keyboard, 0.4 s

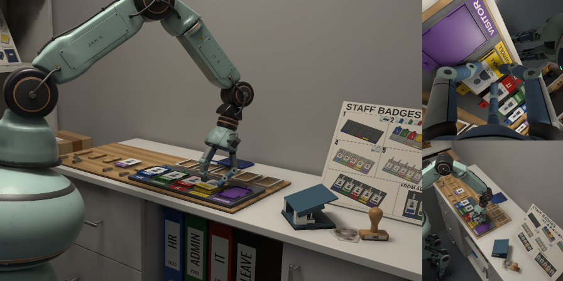R 6 425 1333, -28 92 -27, -95 -24 20, 40, tips 0 -30 146, 18 11 144, -27 19 146. Base. Camera 477, 0 23 97, 100 -2 0

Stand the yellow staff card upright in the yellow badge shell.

> d2 f4 w1 i2 l1 x15
